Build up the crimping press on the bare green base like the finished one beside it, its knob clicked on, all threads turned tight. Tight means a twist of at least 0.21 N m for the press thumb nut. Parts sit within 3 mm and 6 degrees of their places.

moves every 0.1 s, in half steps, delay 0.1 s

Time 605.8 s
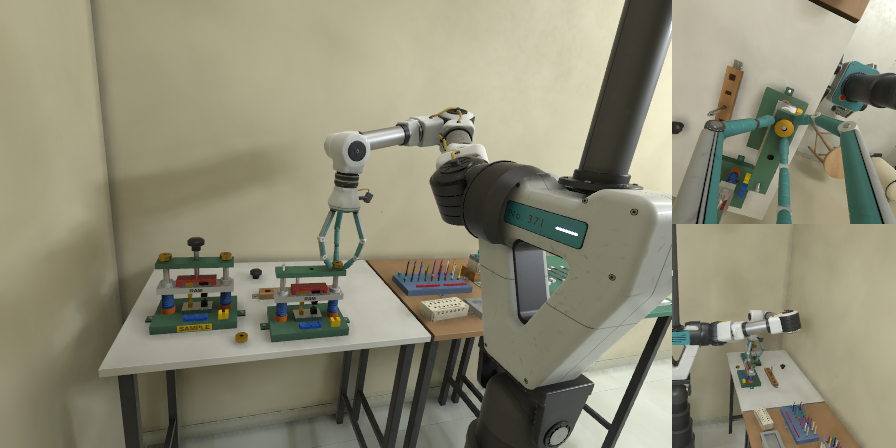C516 R514585446500600500534500406035t500476699i521512700m480512700e590494490

R502498499502346499500e503534510
R500498497500346500500
R500498497500346500500
R500498497500348500500e503528508
R502498496500348500500
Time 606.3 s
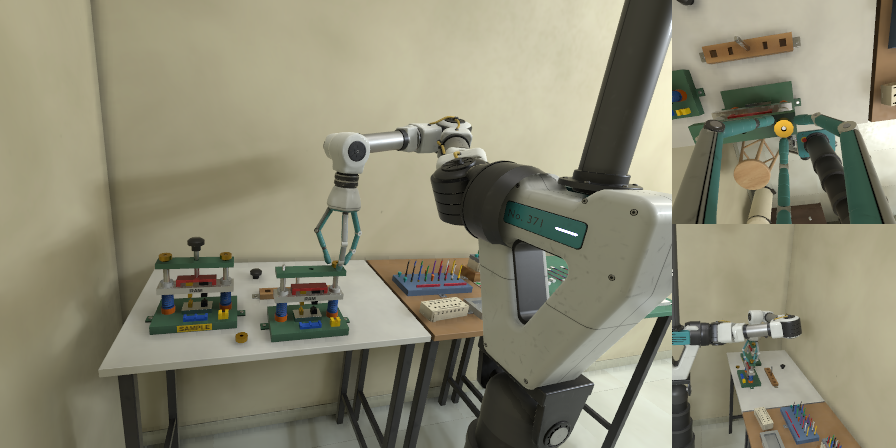C516 R515585446500600500599500483035t500476699i521512700m479512700e589499492

R502498496500346500500
R500498497500346500500e504526505
R500498497500346500500
R500498497500346500500
R502498499500346500500e502524503
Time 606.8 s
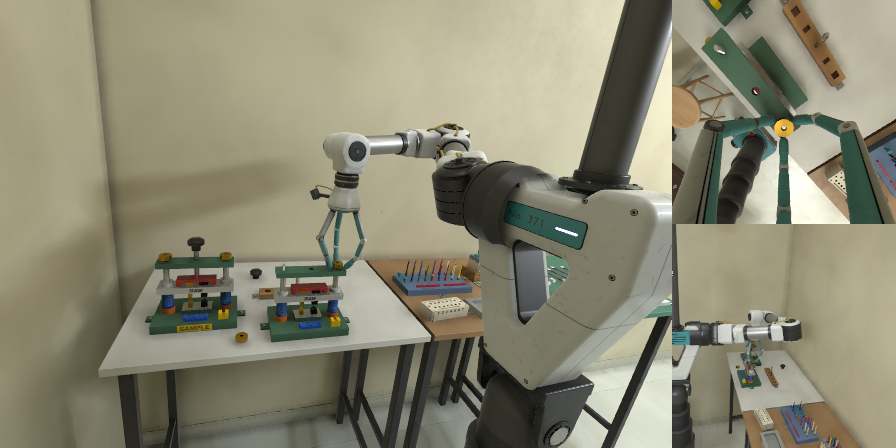C516 R515585446500600500564500577035t500476699i521512700m479512700e589504493

R502498499500346500500
R502498499500346500500
R500498497500346500500e500520503
R500498497500346500500
R500498497500346500500e500524503
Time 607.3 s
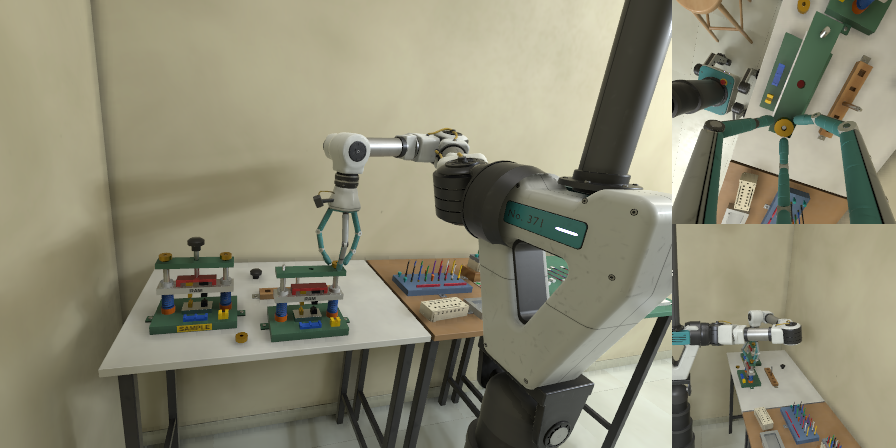C516 R515585446500600500464500593035t500476699i521512700m479512700e589508494

R500498497500346500500
R500496497500346500500
R500498497500346500500e501520502
R500498497500356500500t500502501i497498500m503498500
R500498497500398500500t500504501i495497500m505497500
